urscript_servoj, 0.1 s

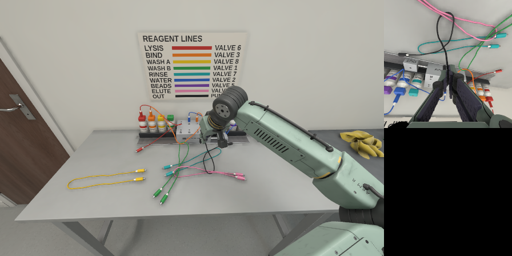R joints 70 94 -65 123 93 -81 31, 702 2 990, 46 24 -86, -44 90 2, 3. Torso joints 618. Base. Head 6 36. Camera 243 9 1364, 81 8 -58, 10 -100 0
servoj([1.2138, 1.6461, -1.1328, 2.1538, 1.6204, -1.4158, 0.5383])
rq_move(249)
set_torso([0.618])
set_base([0.000, 0.000, 0.0000])
set_head([0.0995, 0.6207])

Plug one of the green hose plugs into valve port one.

servoj([1.2450, 1.7146, -1.1541, 2.1759, 1.5834, -1.4660, 0.8250])
rq_move(255)
set_head([0.0989, 0.6227])
